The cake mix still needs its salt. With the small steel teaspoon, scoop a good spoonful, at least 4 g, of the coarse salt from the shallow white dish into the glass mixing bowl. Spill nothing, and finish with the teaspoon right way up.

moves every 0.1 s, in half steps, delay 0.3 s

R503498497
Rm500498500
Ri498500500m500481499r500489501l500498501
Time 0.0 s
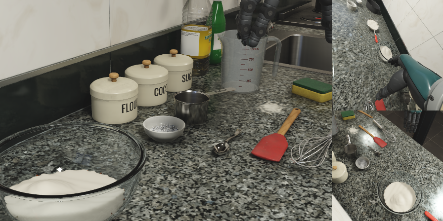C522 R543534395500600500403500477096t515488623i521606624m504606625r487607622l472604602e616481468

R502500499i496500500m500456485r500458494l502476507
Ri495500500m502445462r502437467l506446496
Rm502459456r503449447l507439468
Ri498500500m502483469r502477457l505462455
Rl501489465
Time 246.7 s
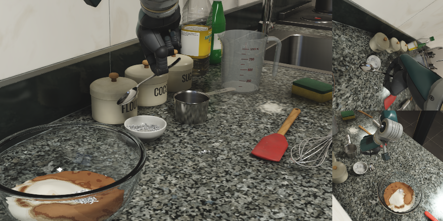C522 R500563437524597496478510597000t518537606i519553608m507545564r490542557l478541552e574505440

R532528529501530497500
R525532527499522498500
R518534525499514496500
R511528519500506496500
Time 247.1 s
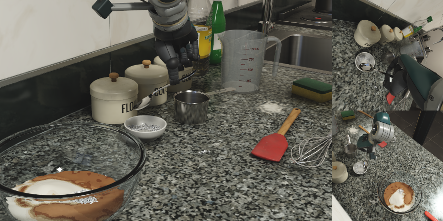C522 R507570444523597490504510599000t518537606i519553608m507545564r490542557l478541552e576508444

R506518511
R505508502
hold
hold
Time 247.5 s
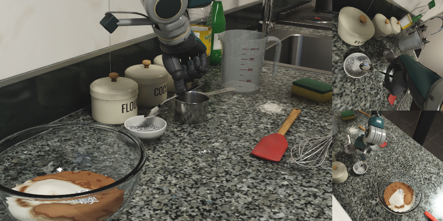C522 R511577449524596487516510598000t518537606i519553608m507545564r490542557l478541552e577512445

hold
R502498499501498491500
R499496498502498482500
R497494497504496475500
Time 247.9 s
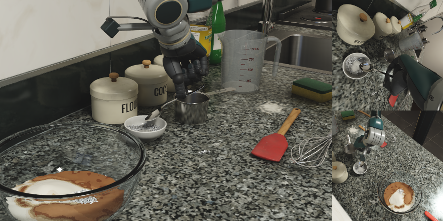C522 R511578450524596487516509598000t518537606i519553608m507545564r490542557l478541552e577513446

R497494497503494469500
R497496499503492467500
R499498498502492471500
R503504497502496482500
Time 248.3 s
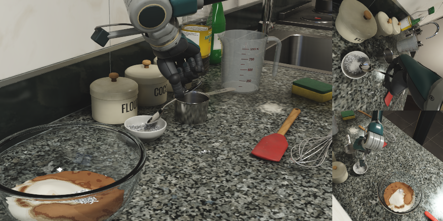C522 R511578450539592489515506599000t518537606i519553608m507545564r490542557l478541552e572514439

R504510499502498493500
R502516499503498507500
R497516499503500518500
R490512502500500523500
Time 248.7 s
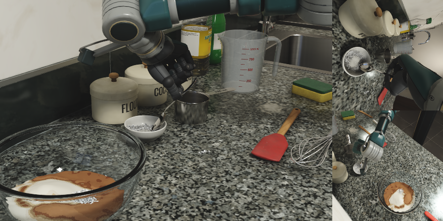C522 R510578450555583491512503599000t518537606i519553608m507545564r490542557l478541552e564520421

R482508498500500522500
R483506496501500519500e505494507
R489508498501500521500e508490522
R500510500499500526500e525486555
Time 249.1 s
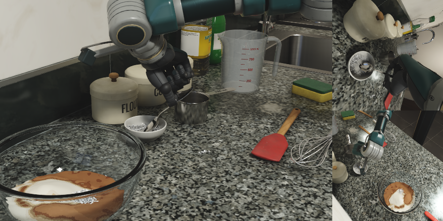C522 R507582450544589492511503599000t518537606i519553608m507545564r490542557l478541552e566520425

R509512501499500530500e537484571
R515512501499500532500e539484569
R514512497501500532500
R511512496500500530500
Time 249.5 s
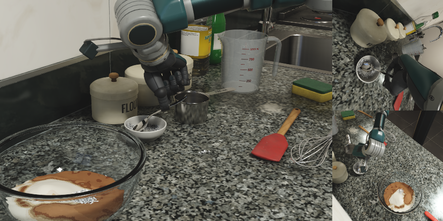C522 R504585450528596493510505599000t518537606i519553608m507545564r490542557l478541552e569517433

R509514497500500530500
R510512498499500530500
R513512500499500530500
R515514501500500534500
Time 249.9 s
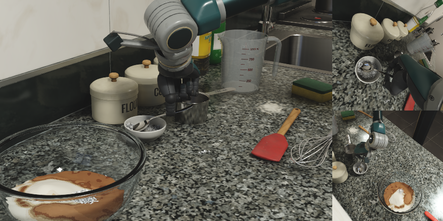C522 R505588450505600494509506599000t518537606i519553608m507545564r490542557l478541552e578514447

R515514501501498536500
R515510501500496534500
R515506499498496535500
R515504501499496537500
